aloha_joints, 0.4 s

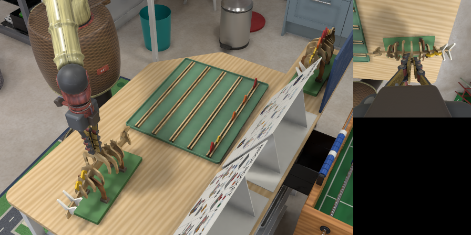R joints 29 39 22 62 1 56 -50, 669 -353 220, 0 1 -100, 36 -93 0, 5. Torso joints 294. Base. Camera 1472 -710 1171, -53 47 -71, 69 72 -3
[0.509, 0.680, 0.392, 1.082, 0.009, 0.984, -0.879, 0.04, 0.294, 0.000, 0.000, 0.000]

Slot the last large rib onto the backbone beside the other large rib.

[0.509, 0.691, 0.397, 1.079, 0.009, 0.971, -0.880, 0.00, 0.294, 0.000, 0.000, 0.000]
